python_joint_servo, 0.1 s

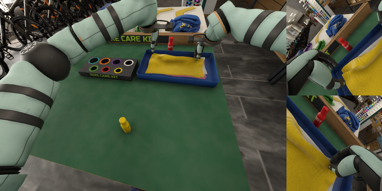R joints 117 42 -89 61 -120 73 -150, 757 -101 34, -7 1 -100, 100 0 -7, 0, tips 15 42 101, 20 54 105, 3 51 104. L joints 110 44 -65 70 88 -90 78, 745 98 94, 4 0 -100, -100 1 -4, 37, tips 12 -15 104, 18 -64 105, 4 -65 105. Torso joints 81. Base. Camera 274 21 358, 58 20 -79, 21 -97 -9
right.servo_j([2.042, 0.729, -1.546, 1.059, -2.099, 1.275, -2.619])
right.gripper.move(0.000)
right.move_thumb(0.015, 0.042, 0.101)
right.move_index(0.020, 0.054, 0.105)
right.move_middle(0.003, 0.051, 0.104)
left.servo_j([1.920, 0.770, -1.130, 1.224, 1.532, -1.572, 1.356])
left.gripper.move(0.037)
left.move_thumb(0.012, -0.015, 0.104)
left.move_index(0.018, -0.064, 0.105)
left.move_middle(0.004, -0.065, 0.105)
torso.move(0.081)
base.move(0.000, 0.000, 0.000)

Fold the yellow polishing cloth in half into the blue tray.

right.servo_j([2.042, 0.728, -1.546, 1.057, -2.099, 1.275, -2.620])
right.move_thumb(0.017, 0.061, 0.089)
right.move_index(0.017, 0.036, 0.098)
right.move_middle(0.003, 0.042, 0.100)
left.servo_j([1.929, 0.788, -1.126, 1.250, 1.553, -1.597, 1.372])
left.gripper.move(0.040)
left.move_thumb(0.012, -0.013, 0.104)
